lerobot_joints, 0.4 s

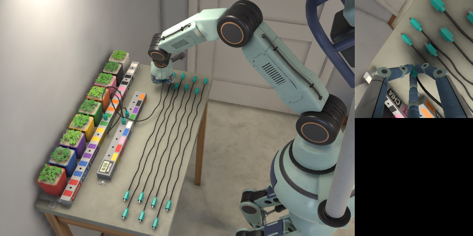R joints 19 37 86 -24 39 -105, 537 -274 891, 9 -35 -93, -23 90 -36, 7, tips 0 -13 144, 10 4 144, -10 4 144. Torso joints 250. Base. Camera 214 810 1909, 16 -65 -74, -97 -23 0
{"j1.pos": 19.1, "j2.pos": 37.3, "j3.pos": 85.8, "j4.pos": -24.0, "j5.pos": 39.2, "j6.pos": -105.2, "grip.pos": 5, "thumb_x.pos": 0.0, "thumb_y.pos": -13.1, "thumb_z.pos": 144.0, "index_x.pos": 9.6, "index_y.pos": 4.3, "index_z.pos": 144.3, "middle_x.pos": -9.7, "middle_y.pos": 4.3, "middle_z.pos": 144.1, "t1.pos": 249.7, "forward.pos": 0.0, "left.pos": 0.0, "turn_left.pos": 0.0}

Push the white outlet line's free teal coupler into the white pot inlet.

{"j1.pos": 19.0, "j2.pos": 36.5, "j3.pos": 85.1, "j4.pos": -22.7, "j5.pos": 41.2, "j6.pos": -105.5, "grip.pos": 26, "thumb_x.pos": 0.0, "thumb_y.pos": 16.3, "thumb_z.pos": 122.5, "index_x.pos": -27.9, "index_y.pos": -15.6, "index_z.pos": 105.2, "middle_x.pos": 27.4, "middle_y.pos": -15.3, "middle_z.pos": 106.6, "t1.pos": 249.7, "forward.pos": 0.0, "left.pos": 0.0, "turn_left.pos": 0.0}
